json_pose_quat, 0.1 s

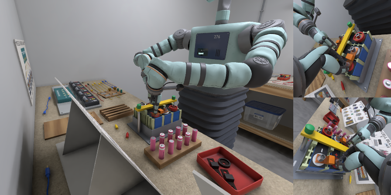R 422 -56 121, 0 -1 -100, 49 87 -1, 5, tips 13 28 104, 13 55 105, 6 37 55. L 477 49 123, 0 1 -100, 49 87 1, 6, tips 12 -26 104, 13 -52 105, 6 -37 55. Base. Camera 831 476 378, -55 -76 -34, -81 58 2
{"right": {"position": [0.422, -0.056, 0.121], "rotation": [0.001, -0.253, -0.968, 0.006], "gripper": 0.005, "thumb": [0.013, 0.028, 0.104], "index": [0.013, 0.055, 0.105], "middle": [0.006, 0.037, 0.055]}, "left": {"position": [0.477, 0.049, 0.123], "rotation": [0.000, -0.253, -0.967, -0.007], "gripper": 0.006, "thumb": [0.012, -0.026, 0.104], "index": [0.013, -0.052, 0.105], "middle": [0.006, -0.037, 0.055]}, "base": [0.000, 0.000, 0.000]}

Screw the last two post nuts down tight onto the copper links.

{"right": {"position": [0.423, -0.055, 0.122], "rotation": [0.002, -0.007, -1.000, 0.000], "gripper": 0.006, "thumb": [0.012, 0.028, 0.103]}, "left": {"position": [0.477, 0.049, 0.122], "rotation": [0.000, -0.012, -1.000, -0.001], "gripper": 0.008, "thumb": [0.012, -0.025, 0.104], "index": [0.013, -0.054, 0.105]}}
